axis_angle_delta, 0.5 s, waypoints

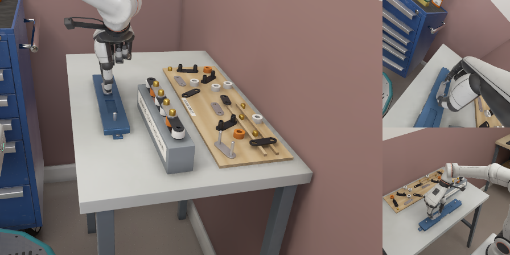R 479 148 905, 0 3 -100, 1 100 3, 33, tips 21 29 177, 21 105 178, 9 64 89, -14 61 80, -31 60 72. Base. Camera 373 -928 1392, 28 81 -51, 96 -28 8

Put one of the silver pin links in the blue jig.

position: 0.1 0.0 -0.6; rotation: -0.40 -0.90 0.15 0.1; gripper: 1.8; thumb: 0.2 0.9 -0.2; index: 0.1 -1.0 -0.2; middle: 0.0 0.0 -0.1; ring: 0.0 0.0 0.0; little: 0.1 0.0 0.0
base: 0.0 0.0 0.0
